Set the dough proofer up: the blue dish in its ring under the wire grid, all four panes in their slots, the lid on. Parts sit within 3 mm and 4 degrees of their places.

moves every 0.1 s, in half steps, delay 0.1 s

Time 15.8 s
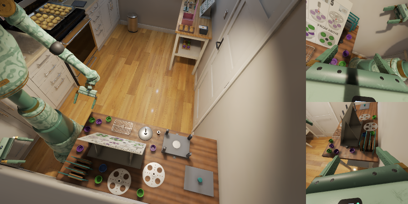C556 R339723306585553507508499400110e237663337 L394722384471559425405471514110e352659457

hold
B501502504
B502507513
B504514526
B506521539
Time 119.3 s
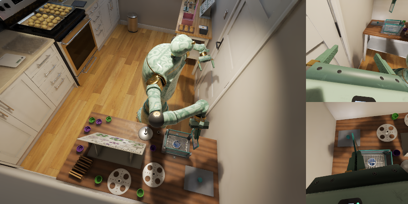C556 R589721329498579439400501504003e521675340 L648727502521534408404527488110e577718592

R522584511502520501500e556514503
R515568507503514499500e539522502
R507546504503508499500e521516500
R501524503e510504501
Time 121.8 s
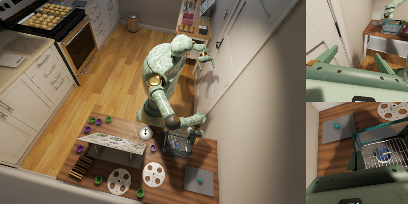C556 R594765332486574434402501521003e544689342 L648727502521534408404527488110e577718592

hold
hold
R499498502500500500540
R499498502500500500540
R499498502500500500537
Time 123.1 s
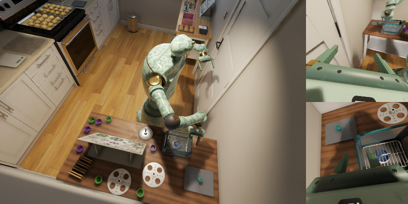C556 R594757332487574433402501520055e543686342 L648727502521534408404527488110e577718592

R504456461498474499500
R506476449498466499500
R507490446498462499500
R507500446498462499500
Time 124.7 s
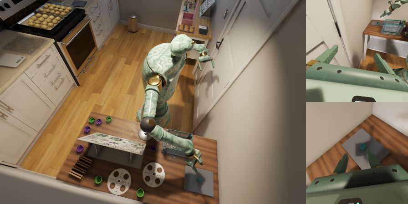C556 R600760290554570454435500424055e508691338 L648727502521534408404527488110e577718592

R505524458499468497500e520524498
R502522461496472499500e520532498
R502524467498476499500
R503528476498480499500
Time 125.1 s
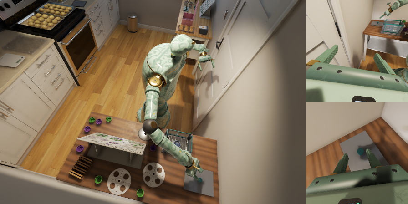C556 R601765281563570467454500411055e512697338 L648727502521534408404527488110e577718592

R502520488499488497500
R501508498
R500500500
hold
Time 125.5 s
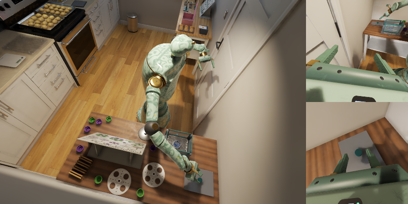C556 R602768279567569471460500408055e515703338 L648727502521534408404527488110e577718592

hold
R500512500
R503528499499498502500
R512542495
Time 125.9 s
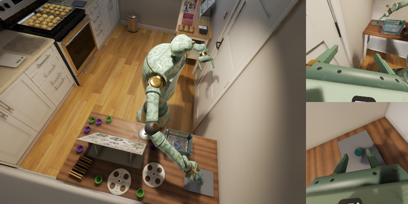C556 R602770278566569471460500408055e515703338 L648727502521534408404527488110e577718592

R518548491
R525548489
R527542488
R526534490
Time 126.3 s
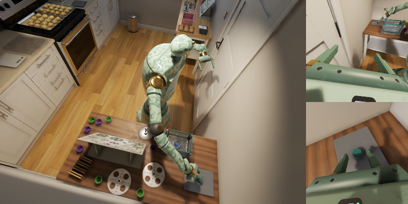C556 R606780277566569472461500408055e523711339 L648727502521534408404527488110e577718592

R520526492
R512516495
R505506497500500500500
hold
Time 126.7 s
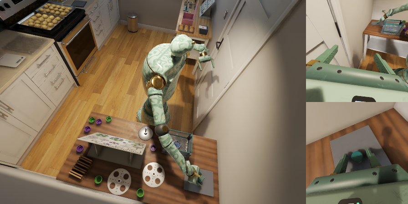C556 R610785275566569472461500408055e532717342 L648727502521534408404527488110e577718592

hold
R498498499500500500461
hold
hold
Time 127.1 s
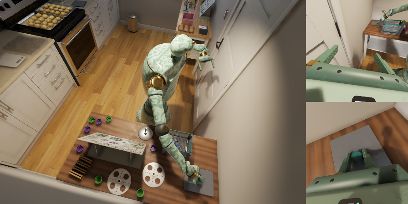C556 R610785275566570472461500408031e533718343 L648727502521534408404527488110e577718592

hold
R500496500
R500480500
R499458502
R492428506
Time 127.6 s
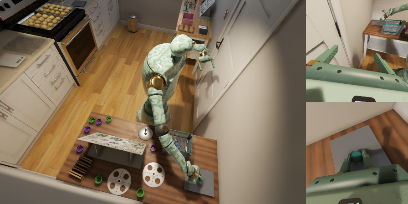C556 R610783275566570472461500408031e532717342 L648727502521534408404527488110e577718592

R483404513
R469396524
R455400536
R441414548
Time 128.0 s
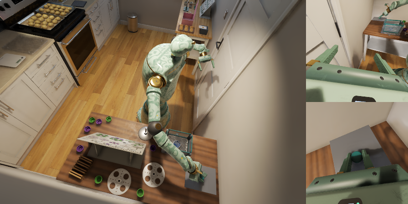C556 R605764278566570472461500408031e519703338 L648727502521534408404527488110e577718592

R429426557
R421440563
R418450566
R415460569
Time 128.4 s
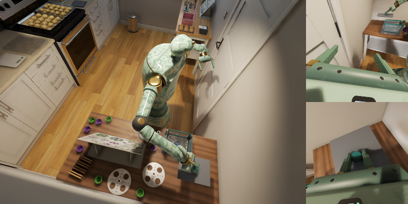C556 R590749290566570471461500408031e496694341 L648727502521534408404527488110e577718592

R412468571
R410476570e401524565
R410482570e406530571
R413496569
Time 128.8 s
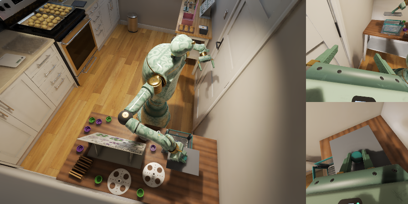C556 R571743304566569471461499408031e474697352 L648727502521534408404527488110e577718592

R416510566
R439524548
R466532527500500500500
R486528510
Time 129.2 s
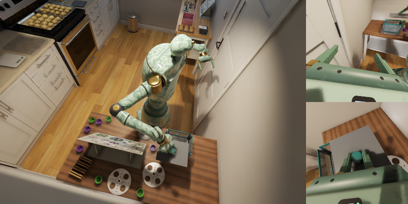C556 R556746316566569472461500408031e458701367 L648727502521534408404527488110e577718592

R495512503
R497500501
hold
hold
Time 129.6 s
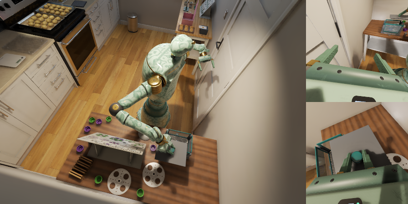C556 R555749316566569472461500408031e457702368 L648727502521534408404527488110e577718592

hold
R508490509
R518480523e502508501
R532482544
R546492559
